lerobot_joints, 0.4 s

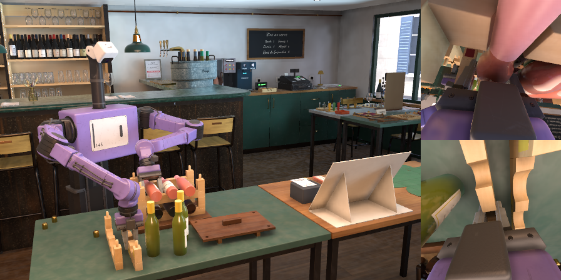R joints 94 28 56 64 88 74 -146, 612 -231 826, 0 0 -100, -41 -91 0, 23. L joints 80 28 86 116 -107 -87 -84, 476 -23 926, 50 -22 -84, 40 92 0, 64. Torso joints 761. Base. Camera 1741 -942 1507, -69 69 -22, 71 70 -2
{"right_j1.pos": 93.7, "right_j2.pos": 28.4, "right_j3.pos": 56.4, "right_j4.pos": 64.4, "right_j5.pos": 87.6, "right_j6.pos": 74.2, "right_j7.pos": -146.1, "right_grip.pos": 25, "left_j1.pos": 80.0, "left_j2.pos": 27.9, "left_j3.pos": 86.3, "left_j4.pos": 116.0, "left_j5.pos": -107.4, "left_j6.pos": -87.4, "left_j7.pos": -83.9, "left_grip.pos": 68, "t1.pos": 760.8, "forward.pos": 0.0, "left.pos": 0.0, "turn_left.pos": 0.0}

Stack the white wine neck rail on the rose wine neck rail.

{"right_j1.pos": 94.6, "right_j2.pos": 28.8, "right_j3.pos": 56.4, "right_j4.pos": 65.1, "right_j5.pos": 87.6, "right_j6.pos": 74.9, "right_j7.pos": -146.1, "right_grip.pos": 0, "left_j1.pos": 80.6, "left_j2.pos": 28.3, "left_j3.pos": 86.6, "left_j4.pos": 116.9, "left_j5.pos": -106.3, "left_j6.pos": -88.1, "left_j7.pos": -83.5, "left_grip.pos": 73, "t1.pos": 760.8, "forward.pos": 0.0, "left.pos": 0.0, "turn_left.pos": 0.0}
